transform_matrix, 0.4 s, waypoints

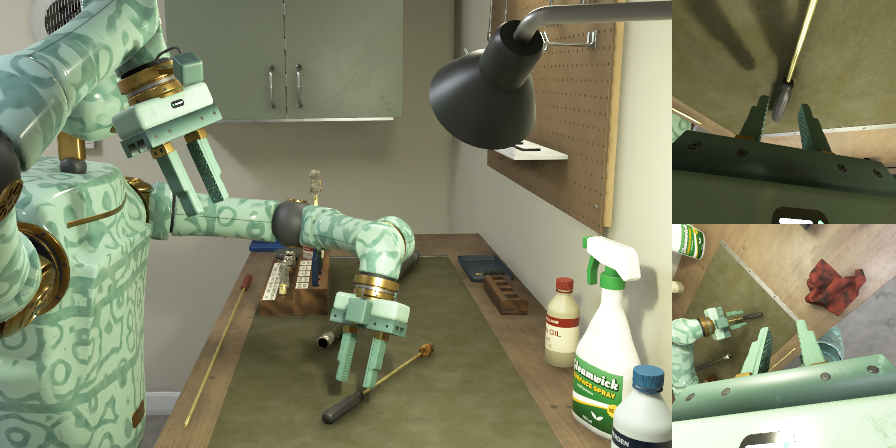R 325 -238 1263, 37 0 -93, -53 -82 -22, 32. L 496 -19 949, -23 -36 -91, 84 -55 0, 38. Base. Camera 489 -1041 1397, -2 98 -20, 100 2 -1
right matrix: 0.765 -0.526 0.372 0.325 -0.568 -0.823 0.005 -0.238 0.303 -0.215 -0.928 1.263; gripper: 0.032
left matrix: 0.496 0.837 -0.229 0.496 0.757 -0.547 -0.357 -0.019 -0.424 0.004 -0.906 0.949; gripper: 0.038
base: 0.000 0.000 0.000

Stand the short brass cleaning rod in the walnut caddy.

right matrix: 0.765 -0.526 0.372 0.325 -0.568 -0.823 0.005 -0.238 0.304 -0.215 -0.928 1.263
left matrix: 0.491 0.841 -0.228 0.486 0.760 -0.541 -0.359 -0.033 -0.425 0.003 -0.905 0.917
